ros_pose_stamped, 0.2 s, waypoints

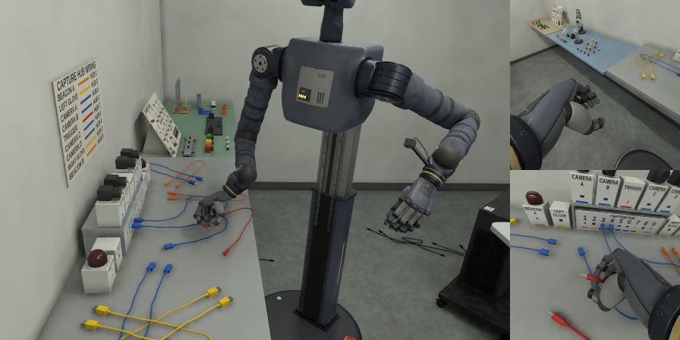R 438 -160 56, 42 23 -88, 44 -90 -2, 0, tips 18 36 106, 19 56 108, 6 40 64, -10 38 59, -21 38 54. L 265 371 241, 19 -49 -85, -93 -36 0, 30, tips 15 -24 124, 21 -69 125, 4 -69 125, -12 -70 122, -27 -72 109. Base. Camera 1240 690 776, -71 -58 -40, -65 76 5
right_pose: {position: {x: 0.4381, y: -0.1603, z: 0.0555}, orientation: {x: -0.945, y: -0.215, z: -0.236, w: 0.065}}
right_gripper: {position: 0.0000}
right_thumb: {thumb_x: 0.0176, thumb_y: 0.0357, thumb_z: 0.1058}
right_index: {index_x: 0.0187, index_y: 0.0562, index_z: 0.1081}
right_middle: {middle_x: 0.0057, middle_y: 0.0404, middle_z: 0.0637}
right_ring: {ring_x: -0.0101, ring_y: 0.0377, ring_z: 0.0590}
right_little: {little_x: -0.0208, little_y: 0.0379, little_z: 0.0538}
left_pose: {position: {x: 0.2648, y: 0.3707, z: 0.2414}, orientation: {x: 0.795, y: -0.543, z: 0.223, w: 0.154}}
left_gripper: {position: 0.0297}
left_thumb: {thumb_x: 0.0151, thumb_y: -0.0243, thumb_z: 0.1245}
left_index: {index_x: 0.0209, index_y: -0.0690, index_z: 0.1251}
left_middle: {middle_x: 0.0041, middle_y: -0.0689, middle_z: 0.1254}
left_ring: {ring_x: -0.0124, ring_y: -0.0697, ring_z: 0.1217}
left_little: {little_x: -0.0273, little_y: -0.0721, little_z: 0.1091}
base: {forward: 0.0000, left: 0.0000, turn_left: 0.000}

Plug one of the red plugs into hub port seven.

right_pose: {position: {x: 0.4184, y: -0.1926, z: 0.0760}, orientation: {x: -0.964, y: -0.139, z: -0.220, w: 0.056}}
right_thumb: {thumb_x: 0.0208, thumb_y: 0.0563, thumb_z: 0.0921}
right_index: {index_x: 0.0235, index_y: 0.0355, index_z: 0.0922}
right_middle: {middle_x: 0.0057, middle_y: 0.0403, middle_z: 0.0637}
right_ring: {ring_x: -0.0104, ring_y: 0.0375, ring_z: 0.0586}
right_little: {little_x: -0.0200, little_y: 0.0380, little_z: 0.0542}
left_pose: {position: {x: 0.2646, y: 0.3710, z: 0.2413}, orientation: {x: 0.795, y: -0.543, z: 0.223, w: 0.153}}
left_thumb: {thumb_x: 0.0152, thumb_y: -0.0243, thumb_z: 0.1245}
left_index: {index_x: 0.0209, index_y: -0.0687, index_z: 0.1256}
left_middle: {middle_x: 0.0041, middle_y: -0.0692, middle_z: 0.1254}
left_ring: {ring_x: -0.0124, ring_y: -0.0696, ring_z: 0.1217}
left_little: {little_x: -0.0273, little_y: -0.0720, little_z: 0.1091}
base: {forward: -0.0001, left: 0.0000, turn_left: 0.000}
